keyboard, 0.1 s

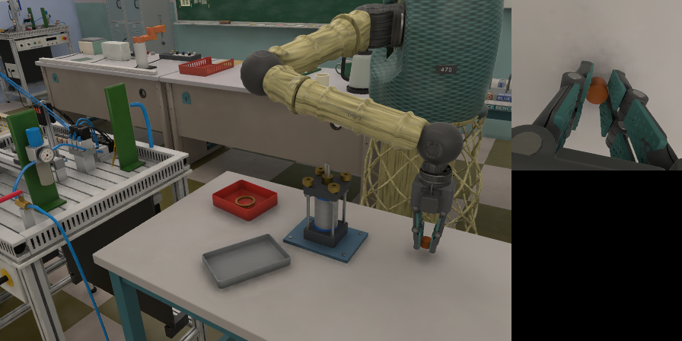R 356 567 803, 1 100 0, 87 -1 -49, 20. Base. Camera 607, -2 43 90, 100 5 0

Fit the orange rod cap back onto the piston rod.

> a7 r22 w3 x10
